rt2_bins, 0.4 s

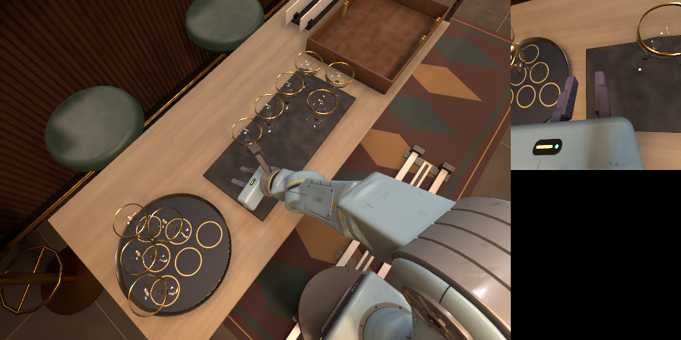R 592 -66 139, 85 11 -52, 13 -99 -1, 28. Base. Camera 393 73 731, 28 -25 -93, -76 -65 -5

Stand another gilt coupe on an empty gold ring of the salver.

0 129 66 135 128 127 101 157 128 128 128
